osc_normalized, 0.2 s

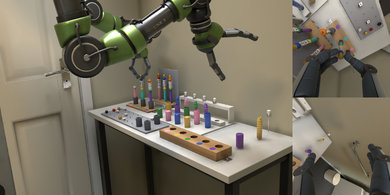R 579 -348 300, 78 -24 -58, 47 -39 79, 126, tips 0 -75 146, 12 74 147, -12 74 147. L 652 294 168, 1 0 -100, -76 64 -1, 14, tips 0 16 146, 12 -15 146, -12 -15 147. Base. Camera -174 -952 416, 55 80 -24, 81 -58 -7

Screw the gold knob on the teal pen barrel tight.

[0.000, 0.000, 0.000, 0.000, 0.000, 0.000, -1.00, 0.000, 0.000, 0.000, 0.000, 0.000, 0.000, 0.000, 0.000, 0.000, 0.001, 0.000, 0.002, 0.000, -0.002, 0.041, 0.78, 0.000, 0.000, 0.000, 0.000, 0.000, 0.000, 0.000, 0.000, 0.000, 0.000, 0.000, 0.000]
